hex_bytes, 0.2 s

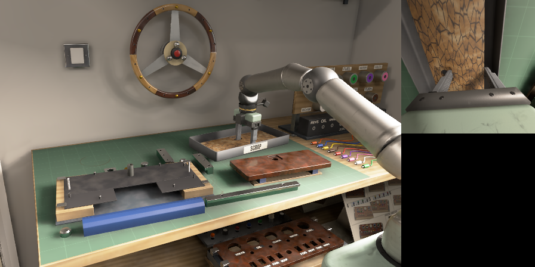R 188 456 1252, 0 100 0, 56 0 -83, 76. Base. Camera 1333, 1 32 95, 100 -2 0

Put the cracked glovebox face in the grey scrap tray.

8017FF80D8008008002C4800800800
